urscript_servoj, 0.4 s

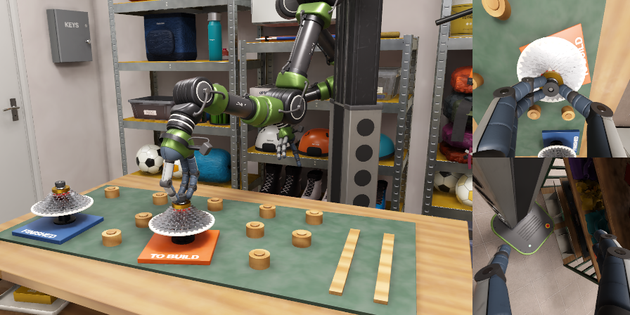R joints 2 -48 122 0 -100 -62, 92 -142 909, -4 56 -82, 63 66 42, 126, tips 0 -75 146, 12 74 147, -12 74 147. L joints 41 20 87 -10 -68 -165, 498 611 1034, 0 0 -100, 56 83 -1, 18, tips 0 19 145, 12 -16 146, -12 -15 146. Torso joints 792. Base. Camera 427 1541 1352, -6 -97 -24, -100 7 -2
servoj([0.0394, -0.8363, 2.1230, -0.0050, -1.7388, -1.0814]) # right
rq_move(0) # right
set_thumb([0.000, -0.075, 0.146]) # right
set_index([0.012, 0.074, 0.147]) # right
set_middle([-0.012, 0.074, 0.147]) # right
servoj([0.7185, 0.3526, 1.5140, -0.1778, -1.1953, -2.8762]) # left
rq_move(219) # left
set_thumb([0.000, 0.019, 0.145]) # left
set_index([0.012, -0.016, 0.146]) # left
set_middle([-0.012, -0.015, 0.146]) # left
set_torso([0.792])
set_base([0.000, 0.000, 0.0000])

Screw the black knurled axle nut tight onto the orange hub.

servoj([0.6433, 0.4367, 1.3882, -0.6029, -1.4681, -2.1140]) # left
rq_move(211) # left
set_thumb([0.000, 0.021, 0.145]) # left
set_index([0.012, -0.018, 0.146]) # left
set_middle([-0.012, -0.016, 0.146]) # left
set_base([0.000, 0.000, 0.0003])
